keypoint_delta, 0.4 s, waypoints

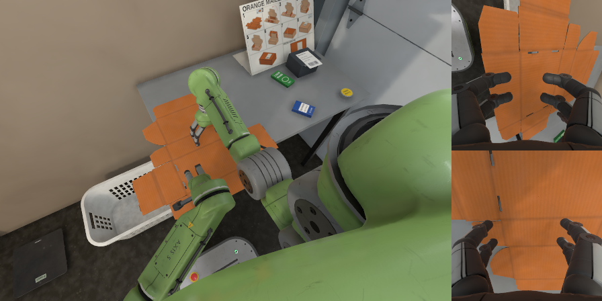R -58 657 463, 1 100 0, -88 0 -47, 112, tips 18 -64 147, 18 64 147, -18 63 147, -18 -63 147. L -87 643 238, -24 87 44, -41 -50 77, 46, tips 18 31 131, 18 -31 130, -18 -31 130, -18 31 130. Base. Camera 1515, 0 86 51, 100 0 0

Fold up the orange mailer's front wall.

R500500501505500501497500497i500501500m500500500r500500500 L500499501499499502503503495t500500500i500500500m500500500r500500500 B463512503
